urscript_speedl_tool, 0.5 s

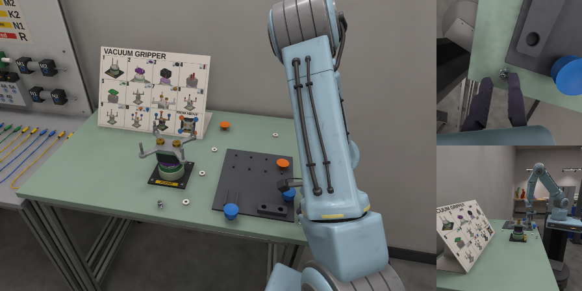R 235 616 490, -23 97 -8, -33 0 94, 23. Base. Camera 651, 1 62 78, 100 -2 0

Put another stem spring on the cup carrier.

speedl(in_tool([0.002, -0.002, 0.027, 0.00, 0.00, 0.00]), a=5)
rq_move(201)
set_base([0.000, 0.000, 0.000])
